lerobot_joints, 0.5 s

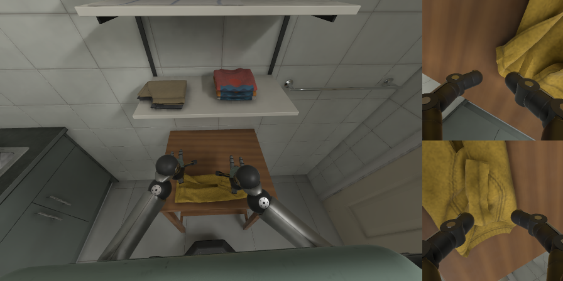R joints 0 26 -41 131 25 -96 33, 430 -127 877, 41 2 -91, 90 -19 40, 38, tips 0 -29 145, 23 103 129, 0 27 146, -23 103 129. L joints 1 14 -30 121 17 -94 28, 489 130 870, 41 -1 -91, -89 -21 -40, 23, tips 0 22 144, 23 -101 130, 0 -18 145, -23 -101 131. Torso joints 783. Base. Head -3 49. Camera 131 -4 1507, 66 -3 -75, -5 -100 0
{"right_j1.pos": 0.2, "right_j2.pos": 25.8, "right_j3.pos": -41.1, "right_j4.pos": 130.7, "right_j5.pos": 25.0, "right_j6.pos": -95.7, "right_j7.pos": 33.2, "right_grip.pos": 30, "right_thumb_x.pos": 0.0, "right_thumb_y.pos": -28.8, "right_thumb_z.pos": 144.8, "right_index_x.pos": 23.0, "right_index_y.pos": 103.0, "right_index_z.pos": 128.9, "right_middle_x.pos": 0.0, "right_middle_y.pos": 27.0, "right_middle_z.pos": 146.5, "right_ring_x.pos": -23.0, "right_ring_y.pos": 102.6, "right_ring_z.pos": 128.9, "left_j1.pos": 1.4, "left_j2.pos": 14.5, "left_j3.pos": -29.6, "left_j4.pos": 121.3, "left_j5.pos": 16.6, "left_j6.pos": -94.2, "left_j7.pos": 28.2, "left_grip.pos": 18, "left_thumb_x.pos": 0.0, "left_thumb_y.pos": 22.4, "left_thumb_z.pos": 144.1, "left_index_x.pos": 23.0, "left_index_y.pos": -100.6, "left_index_z.pos": 130.5, "left_middle_x.pos": 0.0, "left_middle_y.pos": -18.0, "left_middle_z.pos": 145.1, "left_ring_x.pos": -23.0, "left_ring_y.pos": -101.0, "left_ring_z.pos": 130.5, "t1.pos": 782.6, "forward.pos": 0.0, "left.pos": 0.0, "turn_left.pos": 0.0, "pan.pos": -3.0, "tilt.pos": 48.7}

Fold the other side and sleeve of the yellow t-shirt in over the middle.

{"right_j1.pos": 0.1, "right_j2.pos": 27.2, "right_j3.pos": -43.3, "right_j4.pos": 130.9, "right_j5.pos": 30.5, "right_j6.pos": -92.3, "right_j7.pos": 49.9, "right_grip.pos": 31, "right_thumb_x.pos": 0.0, "right_thumb_y.pos": -29.1, "right_thumb_z.pos": 144.7, "right_index_x.pos": 23.0, "right_index_y.pos": 103.0, "right_index_z.pos": 129.1, "right_middle_x.pos": 0.0, "right_middle_y.pos": 26.9, "right_middle_z.pos": 146.4, "right_ring_x.pos": -23.0, "right_ring_y.pos": 102.3, "right_ring_z.pos": 129.1, "left_j1.pos": 1.3, "left_j2.pos": 16.7, "left_j3.pos": -33.2, "left_j4.pos": 122.1, "left_j5.pos": 24.0, "left_j6.pos": -91.4, "left_j7.pos": 44.6, "left_grip.pos": 23, "left_thumb_x.pos": 0.0, "left_thumb_y.pos": 23.5, "left_thumb_z.pos": 145.1, "left_index_x.pos": 23.0, "left_index_y.pos": -103.2, "left_index_z.pos": 129.2, "left_middle_x.pos": 0.0, "left_middle_y.pos": -21.7, "left_middle_z.pos": 146.5, "left_ring_x.pos": -23.0, "left_ring_y.pos": -102.5, "left_ring_z.pos": 128.8, "t1.pos": 782.6, "forward.pos": -0.1, "left.pos": 0.0, "turn_left.pos": 0.0, "pan.pos": -3.0, "tilt.pos": 48.6}
